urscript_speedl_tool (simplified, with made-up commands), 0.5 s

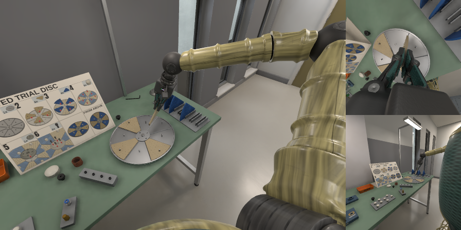R -68 469 617, -31 95 10, 90 32 -30, 6. Base. Head -31 41. Camera 612, 0 65 76, 100 0 0

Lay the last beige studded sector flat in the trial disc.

speedl(in_tool([-0.003, 0.014, 0.062, 0.02, 0.03, 0.14]), a=5)
rq_move(255)
set_base([0.000, 0.000, 0.000])
set_head([0.00, 0.00])
